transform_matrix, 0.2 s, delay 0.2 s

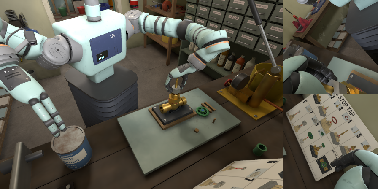R 392 -406 295, 0 0 -100, 100 0 0, 81, tips 13 -10 103, 18 89 104, 3 90 105. L 484 -6 162, 0 0 -100, 69 72 0, 28, tips 16 -18 105, 19 -59 105, 5 -59 105. Base. Camera 679 -439 533, -49 58 -66, 77 63 -2
right matrix: 0.000 1.000 -0.001 0.392 1.000 0.000 0.002 -0.406 0.002 -0.001 -1.000 0.295; gripper: 0.081; thumb: 0.013 -0.010 0.103; index: 0.018 0.089 0.104; middle: 0.003 0.090 0.105
left matrix: -0.720 0.694 0.000 0.484 0.694 0.720 -0.003 -0.006 -0.002 -0.003 -1.000 0.162; gripper: 0.028; thumb: 0.016 -0.018 0.105; index: 0.019 -0.059 0.105; middle: 0.005 -0.059 0.105
base: 0.000 0.000 0.000

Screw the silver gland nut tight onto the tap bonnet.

right matrix: 0.000 1.000 -0.002 0.393 1.000 0.000 0.001 -0.407 0.001 -0.002 -1.000 0.294
left matrix: -0.956 0.294 -0.002 0.485 0.294 0.956 0.003 -0.005 0.003 0.002 -1.000 0.162; gripper: 0.042; thumb: 0.016 -0.010 0.105; index: 0.019 -0.066 0.105; middle: 0.004 -0.067 0.105
